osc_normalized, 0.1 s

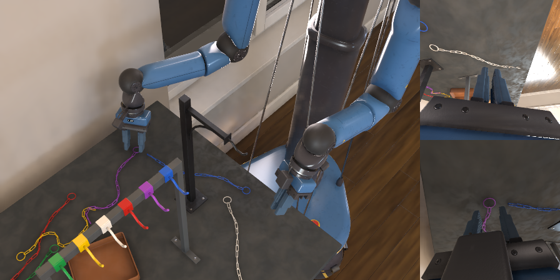R 448 -397 33, 30 10 -95, -32 95 0, 35. L 487 98 144, 46 -15 -88, 57 80 16, 10. Camera 1140 275 1292, -52 -30 -80, -50 87 0

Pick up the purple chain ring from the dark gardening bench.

[-0.003, -0.001, -0.020, 0.000, 0.000, 0.000, 0.25, 0.000, 0.000, 0.000, 0.000, 0.000, 0.000, 0.78]
